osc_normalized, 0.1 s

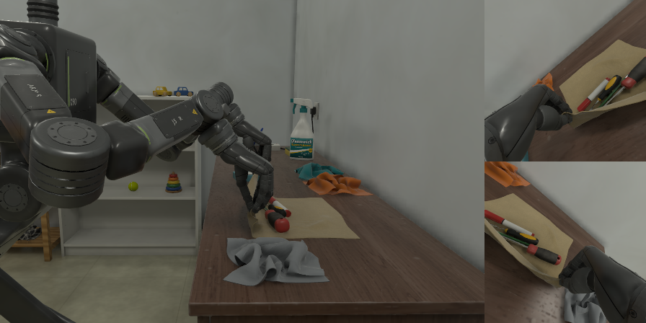R 492 -174 868, 4 0 -100, 100 -1 4, 0, tips 12 40 125, 19 48 125, 3 49 126, -13 47 121, -28 49 110. L 519 78 889, 3 0 -100, -100 1 -3, 0, tips 15 -42 125, 21 -54 127, 3 -48 126, -13 -47 122, -27 -49 110. Base. Camera 429 -964 1108, 5 98 -18, 100 -4 1

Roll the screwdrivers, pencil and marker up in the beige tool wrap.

[0.000, 0.000, 0.000, 0.000, 0.000, 0.000, 1.00, 0.000, 0.000, 0.000, 0.000, 0.000, 0.000, 0.000, 0.000, 0.000, 0.000, 0.000, 0.000, 0.000, 0.000, 0.000, 0.001, 0.002, 0.003, 0.000, 0.000, 0.000, 1.00, 0.000, 0.000, 0.000, 0.000, 0.000, 0.000, 0.000, 0.000, 0.000, 0.000, 0.000, 0.000, 0.000, 0.000, 0.000, 0.000, 0.000, 0.000]
